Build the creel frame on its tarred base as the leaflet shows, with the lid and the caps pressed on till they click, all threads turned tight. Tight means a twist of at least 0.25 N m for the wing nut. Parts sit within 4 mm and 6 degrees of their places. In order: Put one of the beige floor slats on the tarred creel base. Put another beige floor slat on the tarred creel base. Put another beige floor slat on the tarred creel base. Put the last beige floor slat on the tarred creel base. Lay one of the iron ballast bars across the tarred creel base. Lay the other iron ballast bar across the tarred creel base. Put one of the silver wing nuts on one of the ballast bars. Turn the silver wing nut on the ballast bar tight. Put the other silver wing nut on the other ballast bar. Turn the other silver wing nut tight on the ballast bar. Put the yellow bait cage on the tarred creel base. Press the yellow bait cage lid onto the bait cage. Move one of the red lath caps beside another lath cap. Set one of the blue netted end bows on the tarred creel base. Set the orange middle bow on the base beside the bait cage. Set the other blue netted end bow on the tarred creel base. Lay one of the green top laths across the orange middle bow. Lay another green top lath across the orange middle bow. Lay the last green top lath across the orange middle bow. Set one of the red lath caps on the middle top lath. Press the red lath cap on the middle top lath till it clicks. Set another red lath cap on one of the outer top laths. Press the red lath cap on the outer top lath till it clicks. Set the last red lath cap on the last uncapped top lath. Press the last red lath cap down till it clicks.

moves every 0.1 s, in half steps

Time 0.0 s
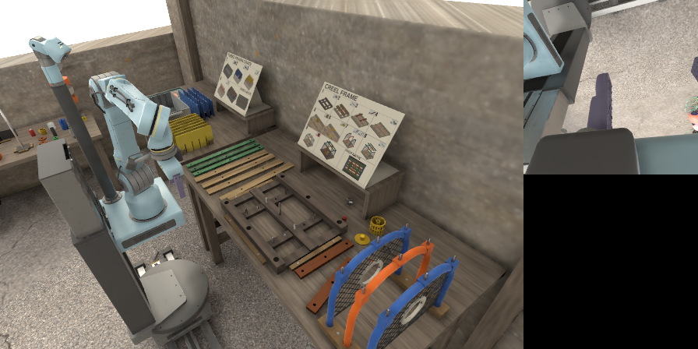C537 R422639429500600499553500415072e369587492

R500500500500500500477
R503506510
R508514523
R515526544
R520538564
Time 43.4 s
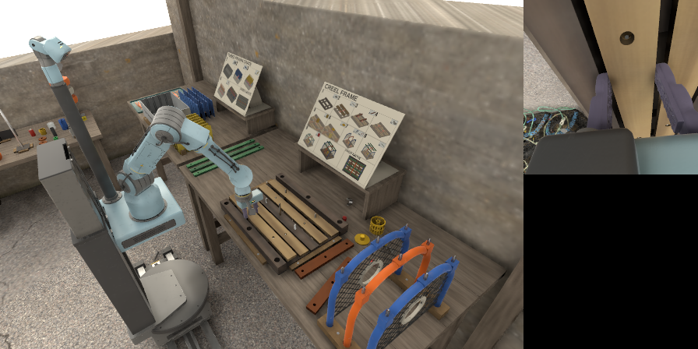C537 R465728482502600495583501556042e416612473

hold
hold
hold
R500502498
hold
R498502498
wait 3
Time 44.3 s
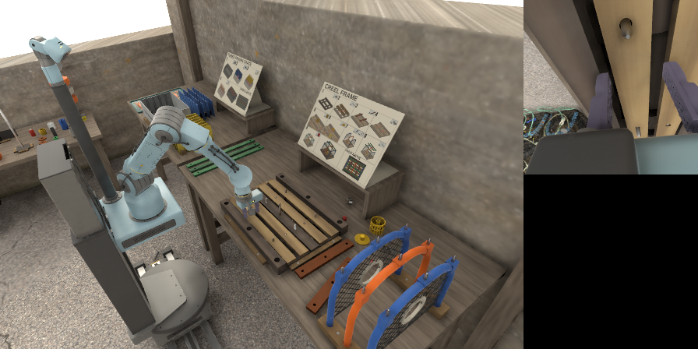C537 R465728482502600495583501556047e416612473

R500486498
R500466500500502500500
R499450506500510498500
R498444514500520500497
R497456523502528502500
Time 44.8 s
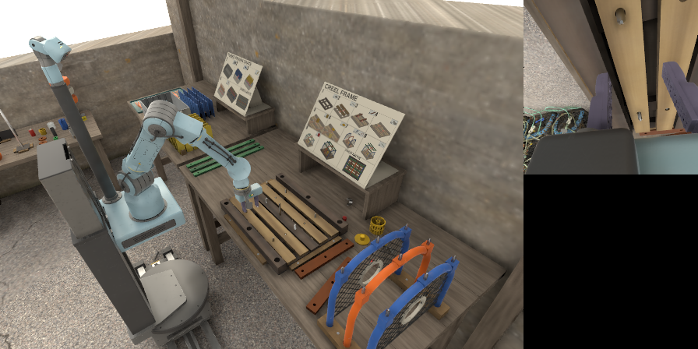C537 R465720483502600495586501551047e410607475

R497474533502534500500
R496488539500536500500
R496494541500536502500
R496496541502536500500
R496498541502536500500
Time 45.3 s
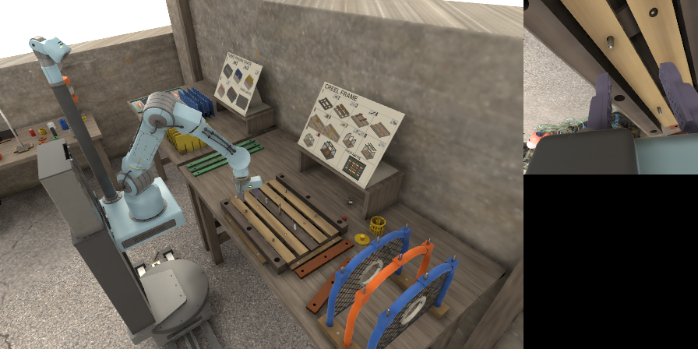C537 R464714492500600496598501521044e409604483

R497500543502536500500
R498500541502534500500
R496498541502534500500
R496498541502536500500
R496498541500536500500
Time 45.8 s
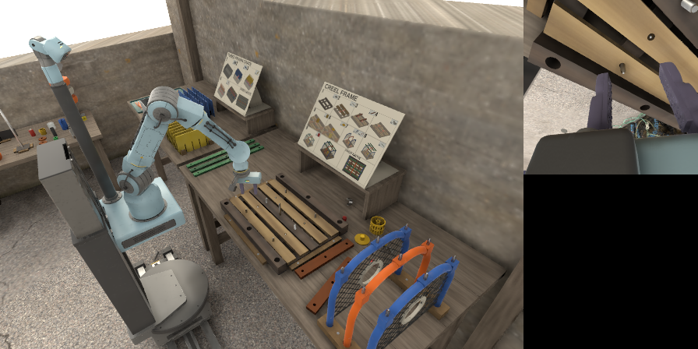C537 R463714505500600498599500483044e410603491

R496496541500536500500
R497494543502534500500
R496494541502534500500
R496492539502536500500
R496492541500536498500
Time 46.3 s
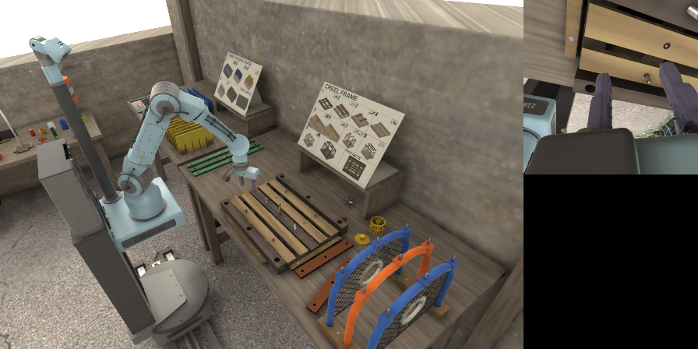C537 R462712516500600499587500451044e410601499

R498490539500532498500
R498490539502528500500
R497492535502520500500
R496492529500512500500
R498494516
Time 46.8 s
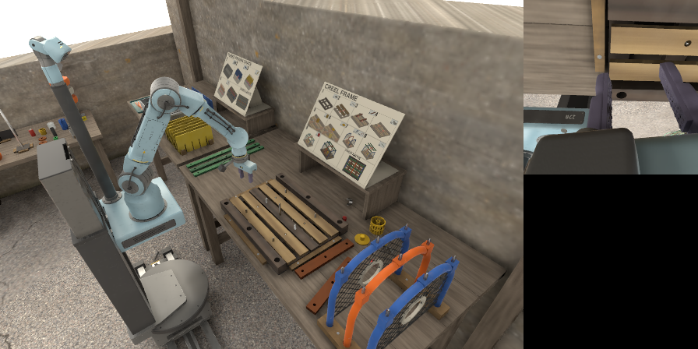C537 R462710525500600500574500433044e408600506

R501498506
hold
hold
hold
B500496500
B500490500
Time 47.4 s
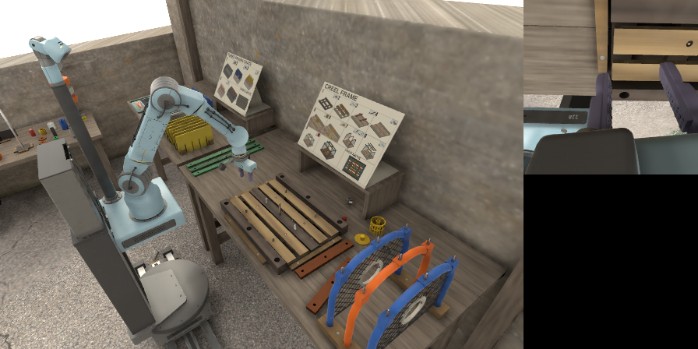C537 R462709526500600500573499432044e409600506

B500482500
B500474500
B501467500
B501461500
B500455500
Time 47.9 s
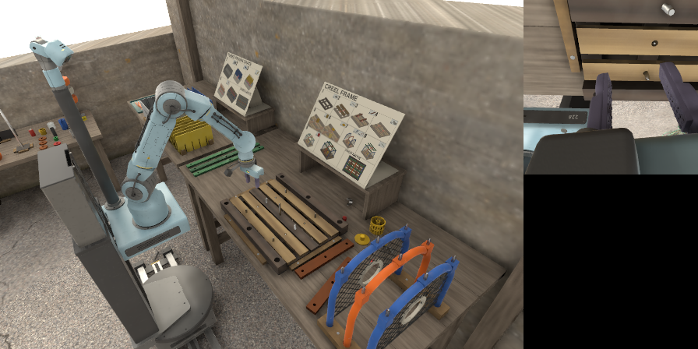C537 R470709513500600500573500432044e417600493

B500450501
B500445501
B501442500
B501438500
B500435500
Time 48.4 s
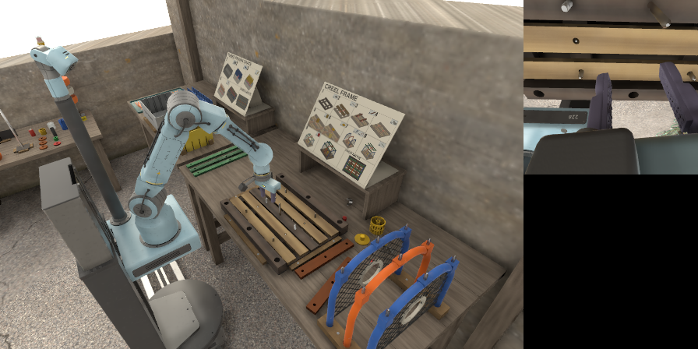C537 R487709487500600500573500432044e434600467

B500433500
B501432500
B501431500
B500432501
B500435501
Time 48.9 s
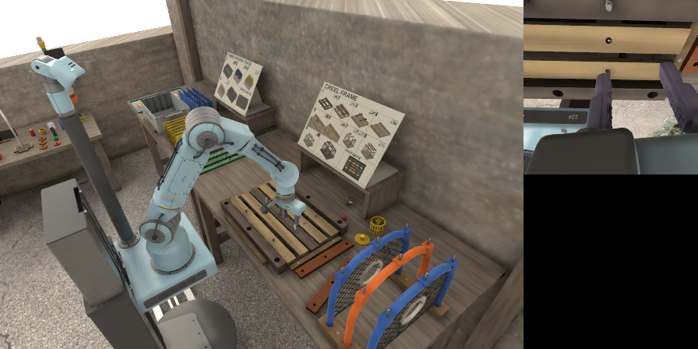C537 R505709459500600500573500432044e454600435

B501437500
B501438500
B500441500
B500446500
B500451500
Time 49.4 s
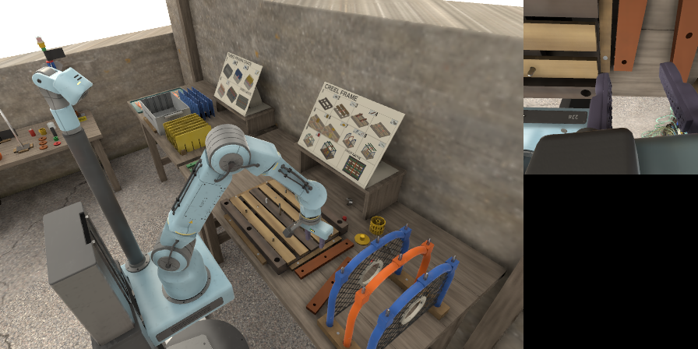C537 R525709428500600500573500432044e472600408

B500457500
B501464500
R498500502 B500469501
B499477501
B501484500
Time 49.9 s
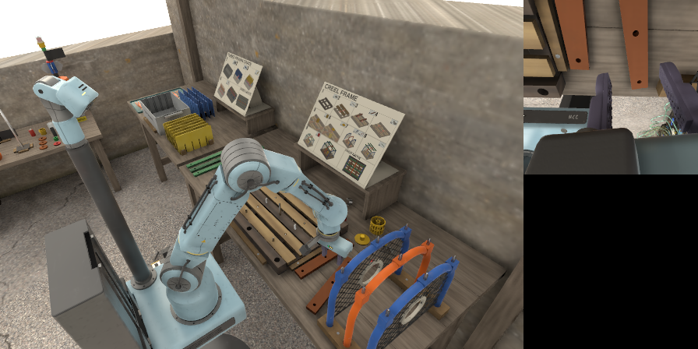C537 R535709412500600500573500432044e482600392

B501491500
hold
hold
hold
hold
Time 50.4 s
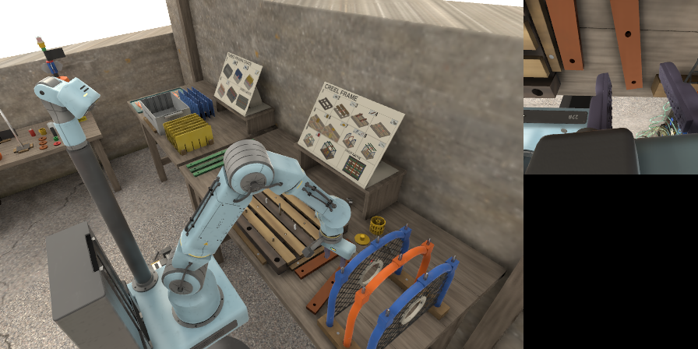C537 R536709410500600500573500432044e483600390

hold
hold
R500514498
R499530496
R501550494
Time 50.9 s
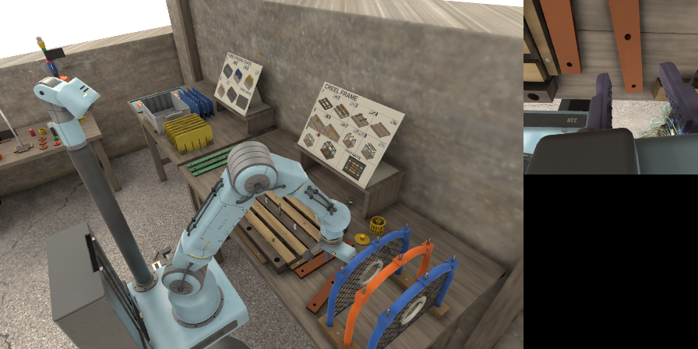C537 R536714410500600500573500432044e485601390

R498564490
R499572492
R499568494
R499550496
R500534498
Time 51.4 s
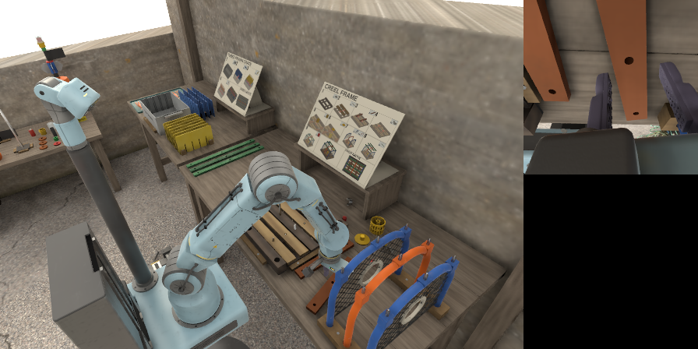C537 R536730408500600500573500432044e496609392

R500516500
hold
hold
R502514502
R501526504
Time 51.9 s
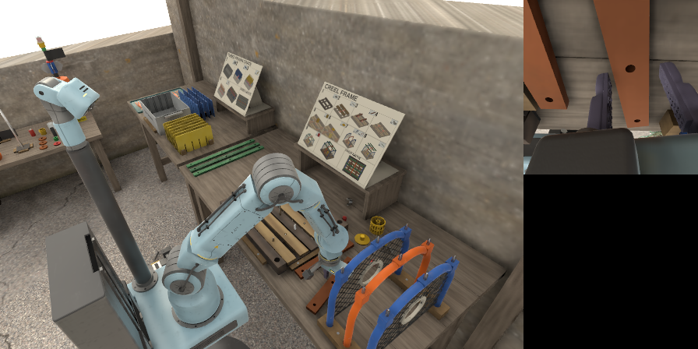C537 R536734408500600500573500432044e498611392

R500530502
R500524500
R504514497
R506504497
R503500495
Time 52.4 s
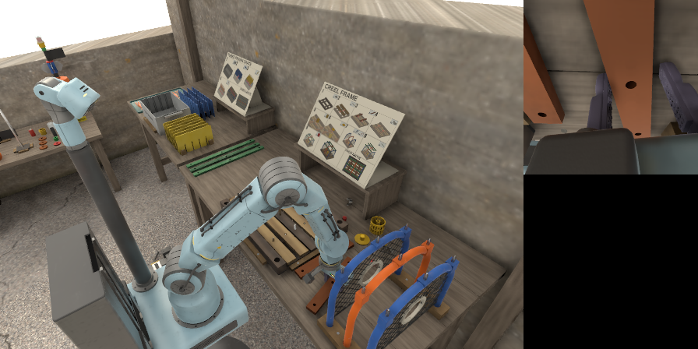C537 R537738408500600500573500432044e502615393

hold
hold
R500500498500500500460
R500500500500500502460
R500500500500500500460
R500500500500500500463
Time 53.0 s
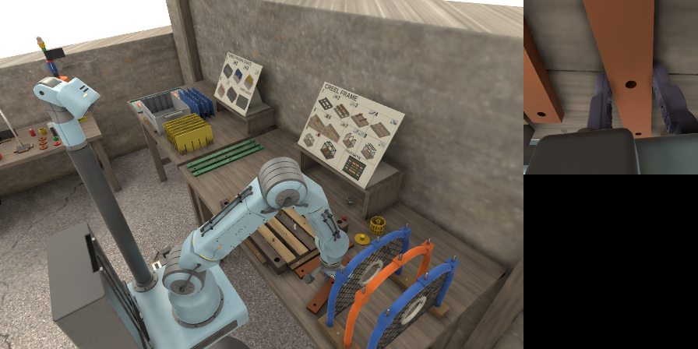C537 R537738408500600500573500432036e502615393

hold
hold
hold
hold
R500484500
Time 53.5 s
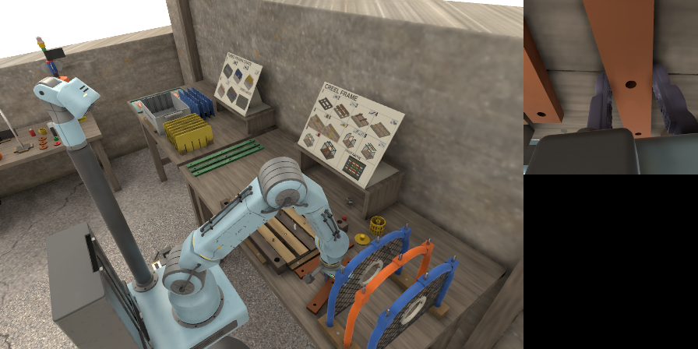C537 R537738408500600500573500432036e502615393

R498466502
R494442515500504498500
R485426537500506498500
R474440565500506498500
R466466582500508500500
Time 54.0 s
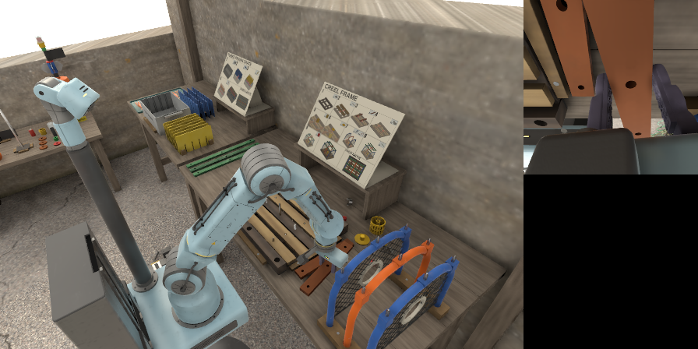C537 R533725418500600501570500429036e493607396

R462480593498510500500
R460482593498510500500
R458480595500510498500
R459476591500510498500
R459472591500508500500
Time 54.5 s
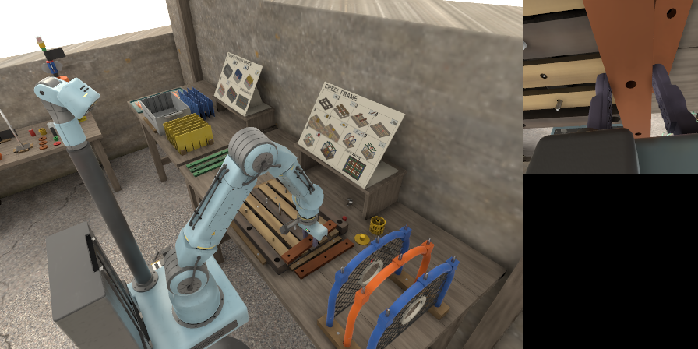C537 R523721441500600500563500422036e485604412

R461468591500508500500
R463468589500510498500
R461472589500510498500
R467498574500508500500
R476524554500506500500
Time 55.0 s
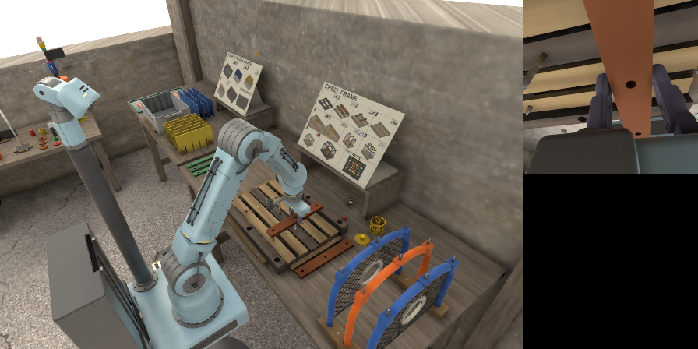C537 R512717467500600500555501417036e478603425

R488534528
R495530509
R502514498
R502500498498500500500
hold
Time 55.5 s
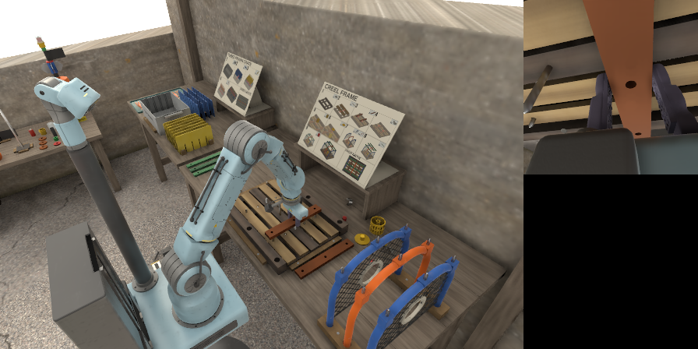C537 R511723469500600500555501416036e480607430

hold
R504504497
R508514497498500498500
R506520497
R500522500500500498500
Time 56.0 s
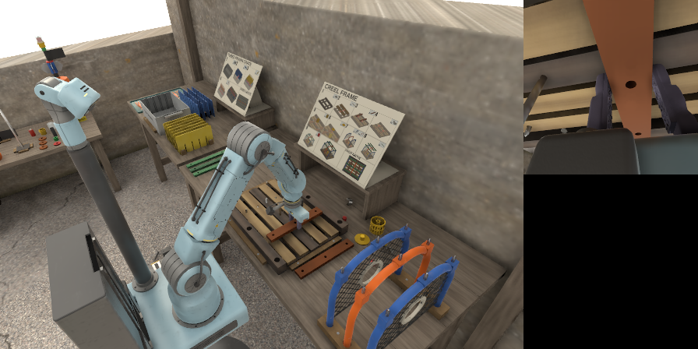C537 R512727469500600500555500416036e482609431

R500524498
R500522498
R500512498
hold
R500500500
hold
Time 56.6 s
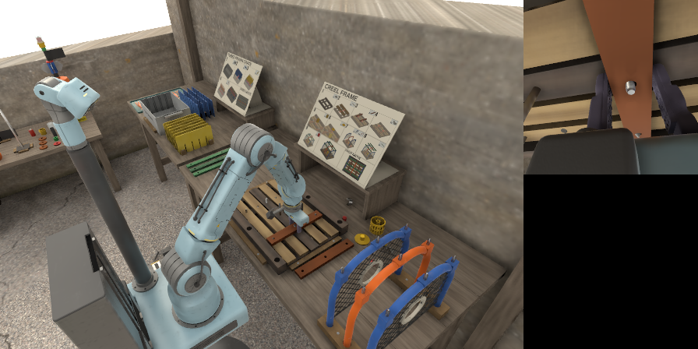C537 R512731469500600500555500416036e484612434

R500494500
hold
hold
hold
R500500500500500500510
R500502500500500500508
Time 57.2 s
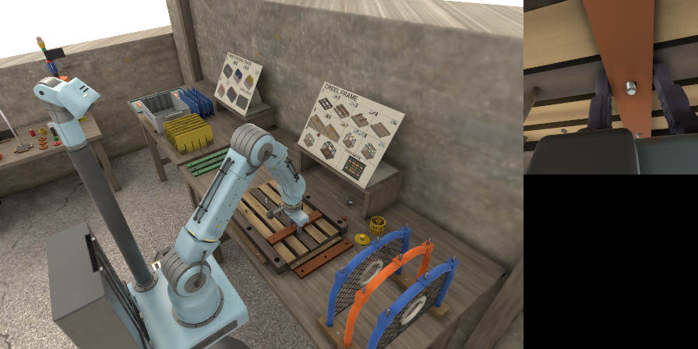C537 R512731469500600500554500416042e484612434

R498504500
R498504500
hold
R500502500
hold
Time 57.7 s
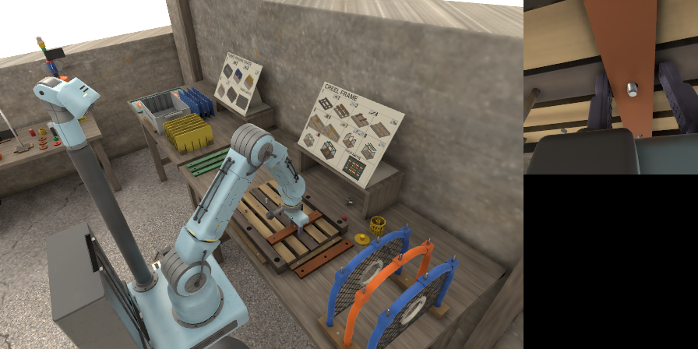C537 R512732469500600500554500416044e484612434

R498500502
hold
hold
hold
R500484500
R502466500
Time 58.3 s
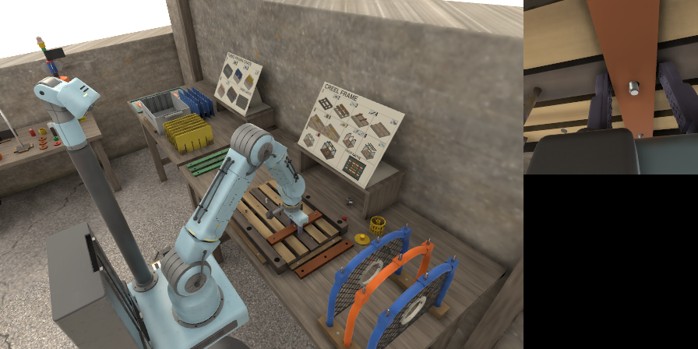C537 R512730469500600500554500416044e483612434

R513446494
R529440490
R558462481
R583494473
R596512469
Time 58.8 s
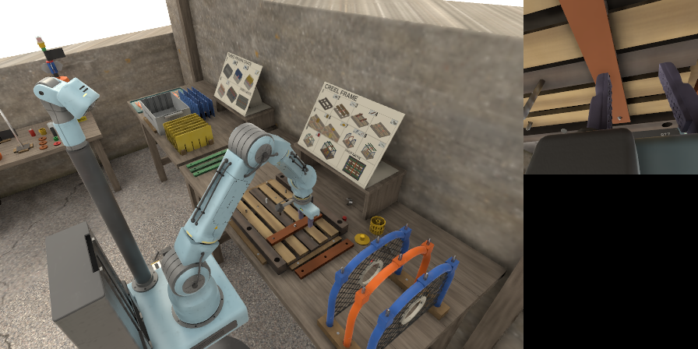C537 R524720465500600500554500416044e485609426

R594512469500502500500
R594506469
R596502469
R596498467
R592500470500502500500
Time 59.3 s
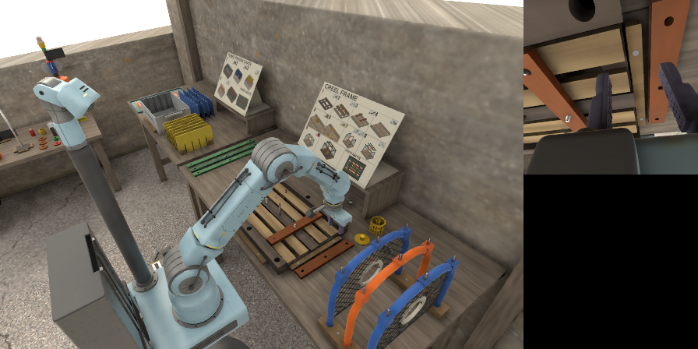C537 R551722456500600500554500416044e499619421

R571522477
R550546484
R525550492
R508538497
R500518500
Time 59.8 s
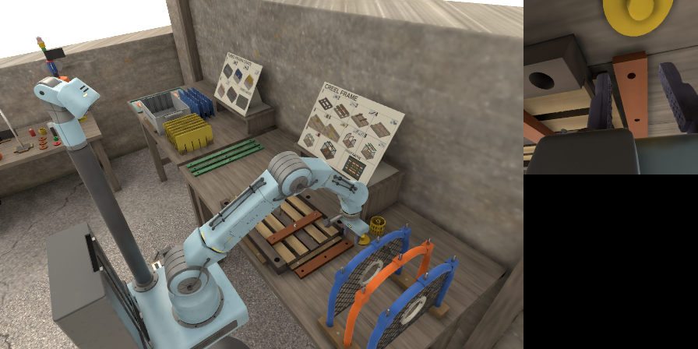C537 R563730452500600500553500415044e508629420

hold
hold
R498516500
R498530498
R501532492500504502500
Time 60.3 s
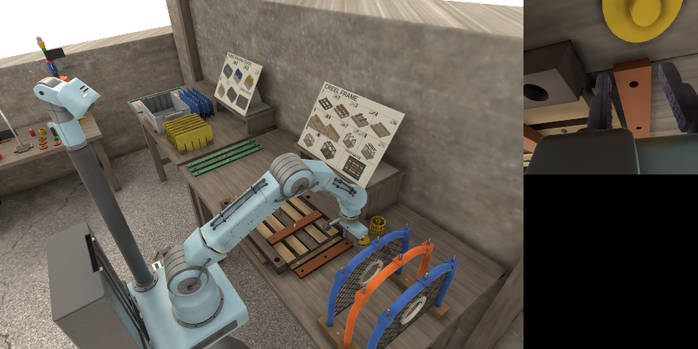C537 R562734452500600500553500415044e509631421

R508524487502508500500
R513512482502510500500
R516506475498512500500
R516502473498512500500
R513502478500510500500
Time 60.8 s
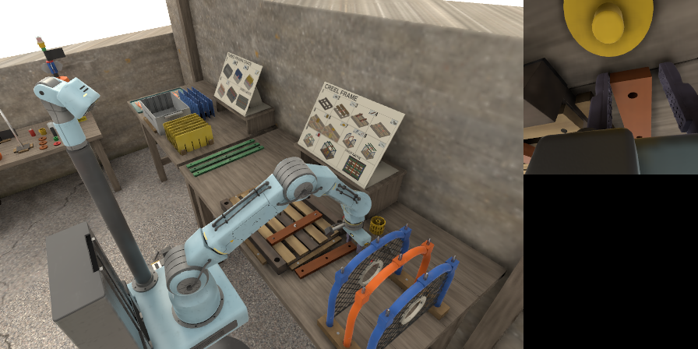C537 R565738448500600500545500411044e511633419

R510504484500508500500
hold
hold
hold
R498486502
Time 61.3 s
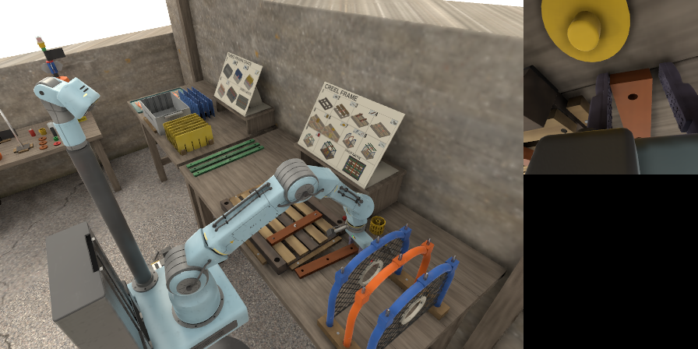C537 R566738445500600500542500409044e512633418

R494470503
R481458497
R464456487
R441466475
R425482463
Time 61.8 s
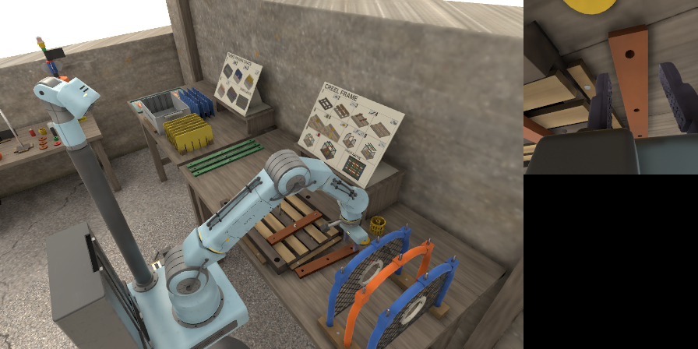C537 R558729443500600500542500409044e505623415

R421484458
R421482458
R436498467
R452518477498500500500
R476528488
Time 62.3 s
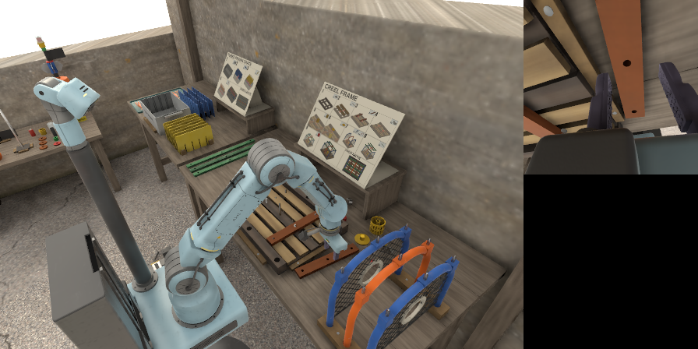C537 R541727434500600500542500409044e496612411

R493526497
R500518498
hold
R500500500
hold
R500502502
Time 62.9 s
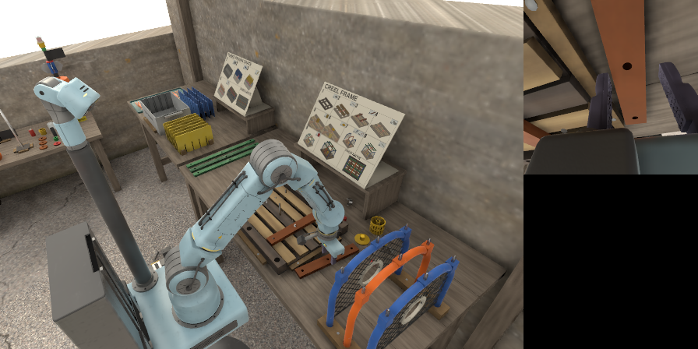C537 R538731433500600500542500409044e497613412

R499514504
R499526506
R499530504
R500526500
R502514498
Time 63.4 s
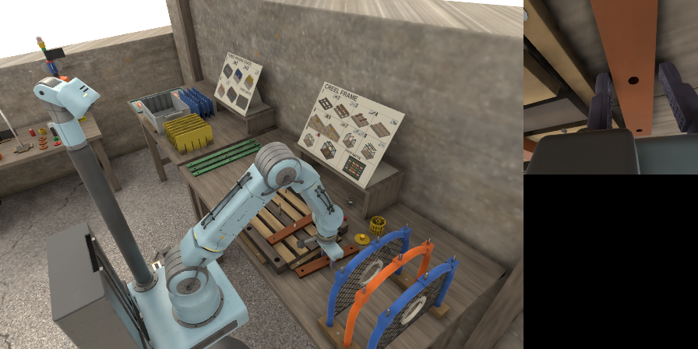C537 R538737433500600500542500409044e500617414

R503504495
hold
hold
R500500498500500500460
R500500498500500500460
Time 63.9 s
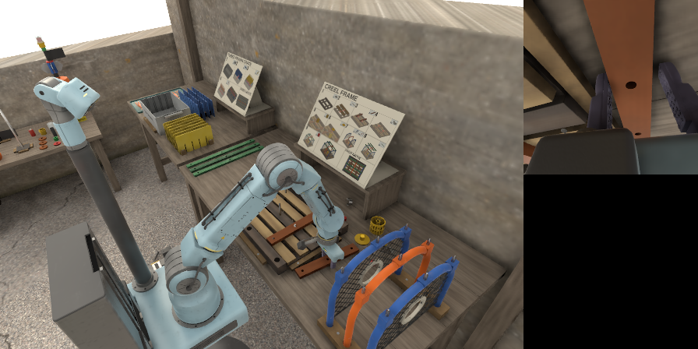C537 R539738433500600500542500409041e501617414

R500500498500500500460
hold
hold
hold
hold
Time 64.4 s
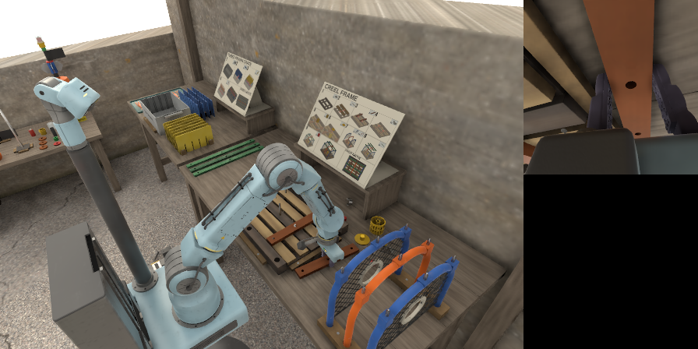C537 R539738433500600500542500409036e501617413

hold
R500482500
R498460502
R488432516
R477412534500498498500e446450494
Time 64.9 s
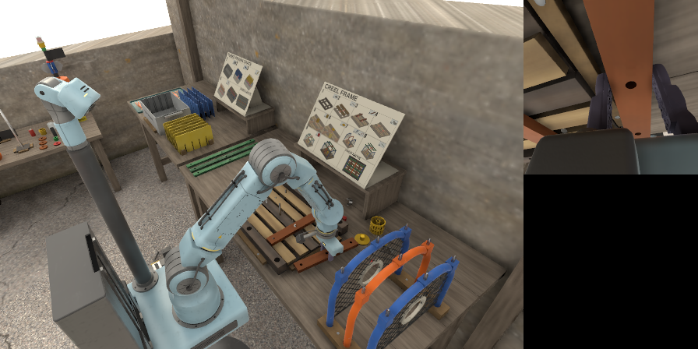C537 R537728435500600500542500409036e496613412

R462414556500496498500e442454507
R450432570500496500500e443464525
R442450582500494500500e449474534
R438458586500494498500
R438466586500494498500
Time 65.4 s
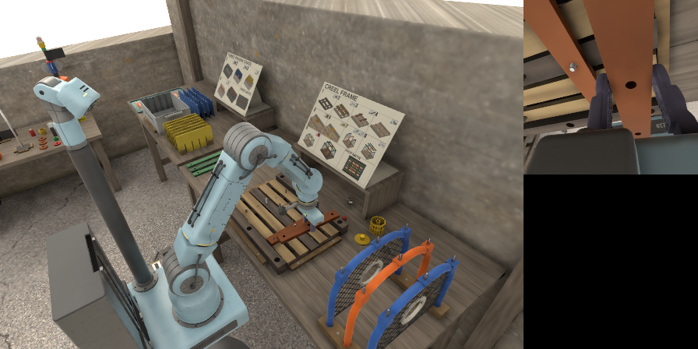C537 R522713456500600500546500411036e482603418

R438472586500494500500
R437476589
R437478589500496500500
R435482591498494500500
R438486586498494500500
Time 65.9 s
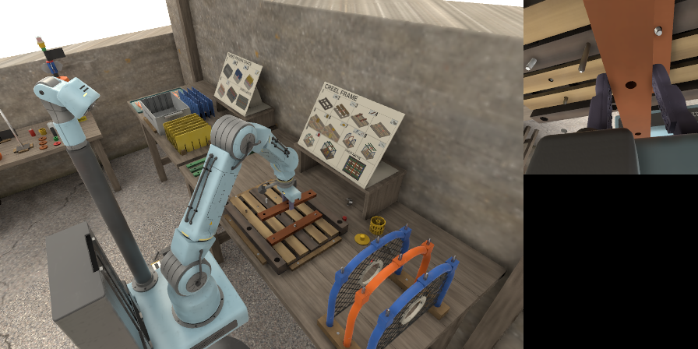C537 R505709481500600500550500413036e472603430

R439490588500494500500
R437494589500494498500
R437504589500494498500
R438516586
R450536570500496500500
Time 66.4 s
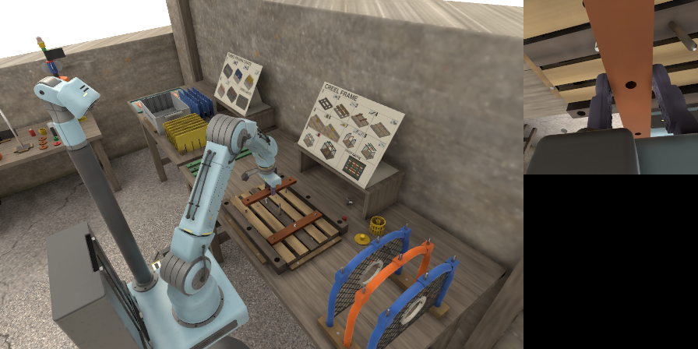C537 R488712505500600500553500415036e466608445

R464552552
R480552527
R495536507
R502516498
hold
